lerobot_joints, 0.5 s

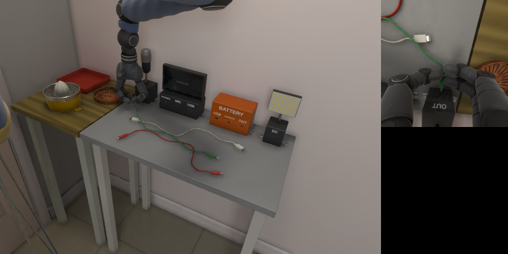R joints 80 -2 -109 81 -71 -7 63, 677 222 838, 0 0 -100, -35 94 0, 0, tips 0 -14 158, 15 6 161, -15 10 160. Torso joints 843. Base. Camera 79 -598 1415, 64 52 -57, 67 -74 8
{"j1.pos": 80.4, "j2.pos": -2.5, "j3.pos": -108.6, "j4.pos": 81.0, "j5.pos": -70.7, "j6.pos": -6.9, "j7.pos": 63.3, "grip.pos": 0, "thumb_x.pos": 0.0, "thumb_y.pos": -14.3, "thumb_z.pos": 158.4, "index_x.pos": 15.2, "index_y.pos": 6.4, "index_z.pos": 160.5, "middle_x.pos": -15.2, "middle_y.pos": 9.7, "middle_z.pos": 160.2, "t1.pos": 842.6, "forward.pos": 0.0, "left.pos": 0.0, "turn_left.pos": 0.0}

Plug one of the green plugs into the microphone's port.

{"j1.pos": 80.5, "j2.pos": -2.7, "j3.pos": -108.6, "j4.pos": 80.5, "j5.pos": -70.3, "j6.pos": -7.3, "j7.pos": 62.9, "grip.pos": 0, "thumb_x.pos": 0.0, "thumb_y.pos": -11.7, "thumb_z.pos": 157.6, "index_x.pos": 15.2, "index_y.pos": 4.3, "index_z.pos": 159.1, "middle_x.pos": -15.2, "middle_y.pos": 6.8, "middle_z.pos": 158.7, "t1.pos": 842.6, "forward.pos": 0.0, "left.pos": 0.0, "turn_left.pos": 0.0}
